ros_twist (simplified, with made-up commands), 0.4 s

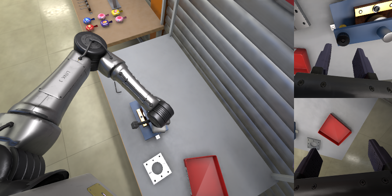R 411 -358 426, 0 0 -100, 0 -100 0, 94. L 351 67 178, 0 0 -100, 82 58 0, 45. Base. Head 33 66. Camera 210 32 799, 34 22 -91, 54 -84 0

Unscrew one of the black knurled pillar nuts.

right_twist: {linear: {x: 0.000, y: 0.000, z: 0.000}, angular: {x: 0.00, y: 0.00, z: 0.00}}
right_gripper: {position: 0.094}
left_twist: {linear: {x: 0.002, y: 0.001, z: -0.118}, angular: {x: 0.00, y: 0.00, z: 0.00}}
left_gripper: {position: 0.045}
cmd_vel: {linear: {x: 0.000, y: 0.000}, angular: {z: 0.000}}
head: {pan: 0.00, tilt: 0.00}
